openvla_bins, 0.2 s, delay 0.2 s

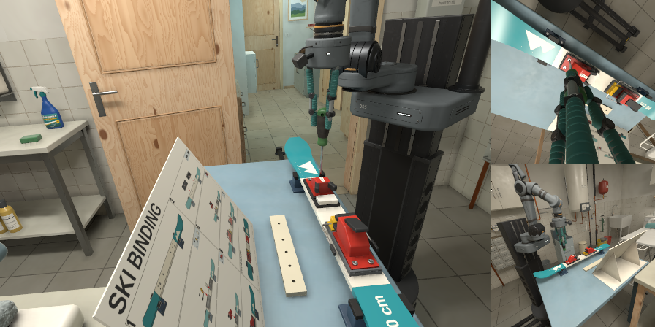R 201 -110 711, 7 89 45, 97 4 -23, 31. Base. Camera 471, -7 -89 -45

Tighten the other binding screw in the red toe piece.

128 128 128 128 128 128 31 128 128 128
